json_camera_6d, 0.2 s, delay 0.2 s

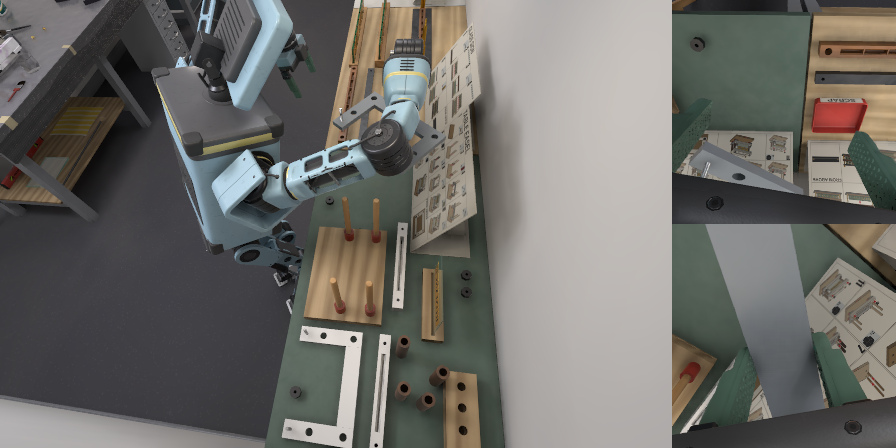R 206 -332 1093, 10 52 85, 74 -61 28, 45. L -98 -453 1124, 34 52 78, 34 -84 42, 110. Base. Camera 1084, -9 -52 -85
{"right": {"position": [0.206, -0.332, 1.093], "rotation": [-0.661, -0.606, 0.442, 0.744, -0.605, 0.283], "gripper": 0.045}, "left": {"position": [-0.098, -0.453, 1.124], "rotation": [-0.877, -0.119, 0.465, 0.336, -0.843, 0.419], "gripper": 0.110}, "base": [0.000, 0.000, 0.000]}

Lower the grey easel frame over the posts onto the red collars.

{"right": {"position": [0.205, -0.332, 1.092], "rotation": [-0.661, -0.605, 0.443, 0.744, -0.604, 0.286], "gripper": 0.035}, "left": {"position": [-0.099, -0.452, 1.124], "rotation": [-0.877, -0.118, 0.466, 0.336, -0.844, 0.419], "gripper": 0.110}, "base": [-0.011, 0.005, -0.219]}
